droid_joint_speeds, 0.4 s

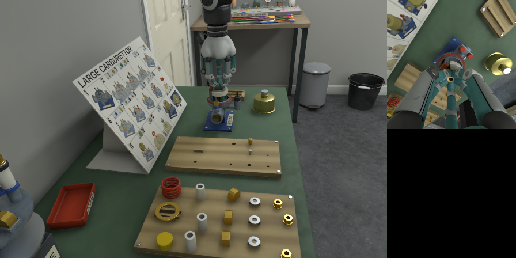R joints 16 40 83 0 57 159, 655 -172 137, 0 0 -100, -100 -8 0, 8, tips 0 -13 146, 11 -3 146, 7 9 146, -7 9 146, -13 -4 146. Torso joints 704. Base. Camera 298 615 492, 44 -74 -51, -88 -47 -7

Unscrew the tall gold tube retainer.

[0.00, 0.00, -0.01, -0.01, 0.01, -0.95, 1.00, 0.000, 0.000, 0.000, 0.000, -0.002, 0.001, 0.000, 0.000, 0.000, 0.000, 0.000, 0.000, 0.000, -0.001, 0.002, 0.000, 0.000, 0.000, 0.000]
